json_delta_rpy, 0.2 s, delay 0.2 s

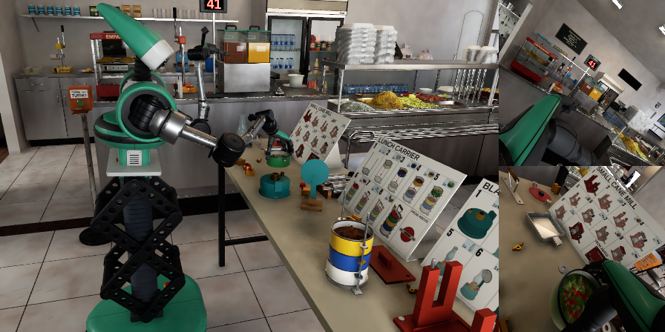R 594 51 101, 1 0 -100, 90 43 1, 96, tips 16 -15 122, 21 107 124, 3 106 125, -13 103 121, -28 100 105. L 404 380 531, 90 40 -17, 36 -91 -21, 96, tips 15 12 123, 21 -106 124, 4 -106 125, -13 -107 122, -28 -104 102. Base. Camera 7 -1451 646, 27 90 -35, 96 -28 2

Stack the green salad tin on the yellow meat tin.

{"right": {"position": {"x": 6.8, "y": -35.4, "z": 31.3}, "rotation": {"roll": 0.1, "pitch": -0.1, "yaw": 2.8}, "grip": 0.95}}
